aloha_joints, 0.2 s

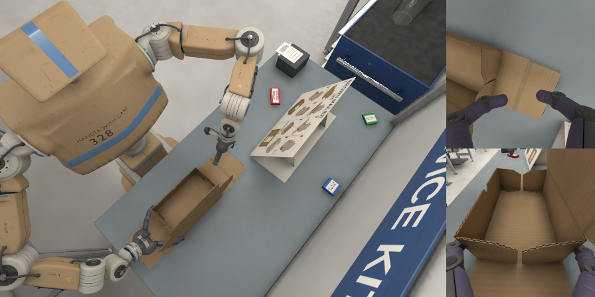R joints 57 46 -82 86 -40 26 130, 386 -128 47, -1 84 -55, 100 -2 -5, 126, tips 0 -84 139, 0 82 140. L joints 95 40 -102 110 -66 7 89, 361 195 101, -2 -27 -96, -33 91 -25, 39, tips 0 31 136, 0 -25 129. Torso joints 565. Base. Camera 601 -29 1049, -25 26 -93, 73 68 -1
[1.658, 0.704, -1.784, 1.920, -1.149, 0.116, 1.553, 0.31, 0.000, 0.031, 0.136, 0.000, -0.025, 0.129, 1.003, 0.800, -1.424, 1.507, -0.694, 0.459, 2.261, 1.00, 0.000, -0.084, 0.139, 0.000, 0.082, 0.140, 0.565, 0.000, 0.000, 0.000]

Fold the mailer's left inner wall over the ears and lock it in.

[1.551, 0.851, -1.811, 1.908, -1.054, 0.073, 1.440, 0.36, 0.000, 0.031, 0.130, 0.000, -0.031, 0.130, 1.043, 0.759, -1.427, 1.432, -0.764, 0.524, 2.314, 1.00, 0.000, -0.074, 0.144, 0.000, 0.065, 0.147, 0.565, 0.000, 0.000, 0.000]
